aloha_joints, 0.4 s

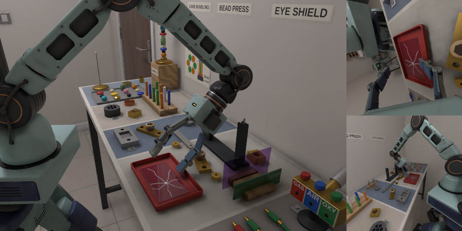R joints -4 43 6 91 -15 91 81, 393 -7 69, -64 -30 -71, 64 30 -71, 94. Torso joints 344. Base. Camera 399 -592 461, 1 91 -41, 100 -2 -1
[-0.068, 0.744, 0.104, 1.581, -0.255, 1.593, 1.405, 0.68, 0.344, 0.000, 0.000, 0.000]

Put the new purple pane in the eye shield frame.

[-0.012, 0.604, 0.153, 1.526, -0.253, 1.635, 1.172, 0.32, 0.344, 0.000, 0.000, 0.000]
